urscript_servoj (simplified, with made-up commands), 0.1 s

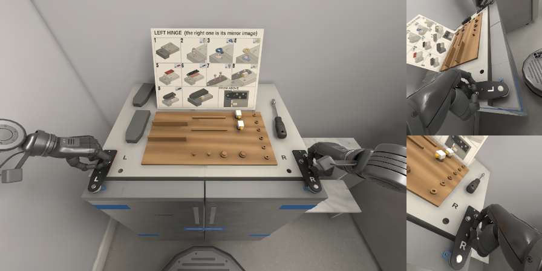R joints 105 90 -113 135 46 -57 62, 392 -343 6, 3 0 -100, 100 -6 3, 0, tips 18 35 106, 19 56 108, 7 45 64, -11 43 57, -22 42 52. L joints 103 86 -109 112 116 -50 -51, 394 332 6, 2 -4 -100, -45 89 -4, 0, tips 17 -36 106, 22 -55 109, 7 -45 63, -10 -43 57, -22 -41 51. Torso joints 224. Base. Head 0 43. Camera 127 0 467, 65 0 -76, 0 -100 0
right: servoj([1.8392, 1.5760, -1.9797, 2.3556, 0.7977, -0.9974, 1.0822])
right: rq_move(255)
right: set_thumb([0.018, 0.035, 0.106])
right: set_index([0.019, 0.056, 0.108])
right: set_middle([0.007, 0.045, 0.064])
right: set_ring([-0.011, 0.043, 0.057])
right: set_little([-0.022, 0.042, 0.052])
left: servoj([1.7991, 1.5079, -1.8987, 1.9478, 2.0285, -0.8744, -0.8935])
left: rq_move(255)
left: set_thumb([0.017, -0.036, 0.106])
left: set_index([0.022, -0.055, 0.109])
left: set_middle([0.007, -0.045, 0.063])
left: set_ring([-0.010, -0.043, 0.057])
left: set_little([-0.022, -0.041, 0.051])
set_torso([0.224])
set_base([0.000, 0.000, 0.0000])
set_head([0.0014, 0.7514])

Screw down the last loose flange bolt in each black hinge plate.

right: servoj([1.7993, 1.4162, -1.9779, 2.4091, 0.6675, -1.3675, 1.6538])
right: set_thumb([0.018, 0.043, 0.102])
right: set_index([0.021, 0.046, 0.102])
right: set_middle([0.007, 0.046, 0.063])
right: set_ring([-0.011, 0.043, 0.056])
right: set_little([-0.022, 0.042, 0.051])
left: servoj([1.8164, 1.3656, -1.9398, 1.7661, 2.2461, -1.1216, -1.3803])
left: set_thumb([0.018, -0.044, 0.101])
left: set_index([0.021, -0.045, 0.102])
left: set_middle([0.007, -0.045, 0.064])
left: set_ring([-0.011, -0.043, 0.056])
set_torso([0.225])
set_base([0.000, 0.000, 0.0002])
